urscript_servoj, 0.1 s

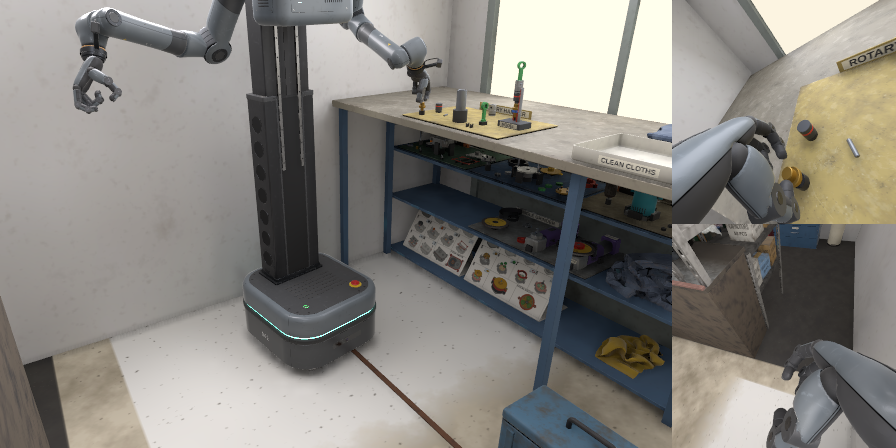R joints -41 0 80 116 57 -86 40, -12 -620 1004, 55 32 -77, -13 -88 -46, 22, tips 17 19 107, 26 73 109, 6 44 75, -13 40 66. L joints -53 35 -6 130 -4 -97 134, 143 452 903, -1 0 -100, 50 -86 -1, 15, tips 17 -24 108, 26 -68 109, 6 -44 75, -13 -40 66. Torso joints 810. Base. Camera 1404 -1009 1242, -71 58 -40, 64 77 -2
servoj([-0.7117, -0.0024, 1.3876, 2.0300, 1.0002, -1.4997, 0.7064]) # right
rq_move(196) # right
set_thumb([0.017, 0.019, 0.107]) # right
set_index([0.026, 0.073, 0.109]) # right
set_middle([0.006, 0.044, 0.075]) # right
set_ring([-0.013, 0.040, 0.066]) # right
servoj([-0.9242, 0.6113, -0.1100, 2.2653, -0.0623, -1.6916, 2.3459]) # left
rq_move(214) # left
set_thumb([0.017, -0.024, 0.108]) # left
set_index([0.026, -0.068, 0.109]) # left
set_middle([0.006, -0.044, 0.075]) # left
set_ring([-0.013, -0.040, 0.066]) # left
set_torso([0.810])
set_base([0.000, 0.000, 0.0000])

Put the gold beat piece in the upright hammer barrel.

rq_move(195) # right
set_thumb([0.017, 0.018, 0.107]) # right
servoj([-0.9125, 0.6113, -0.1257, 2.2360, -0.0676, -1.6725, 2.3582]) # left
rq_move(226) # left
set_thumb([0.017, -0.026, 0.108]) # left
set_index([0.025, -0.063, 0.109]) # left
set_ring([-0.013, -0.041, 0.066]) # left
set_base([0.000, 0.000, 0.0001])
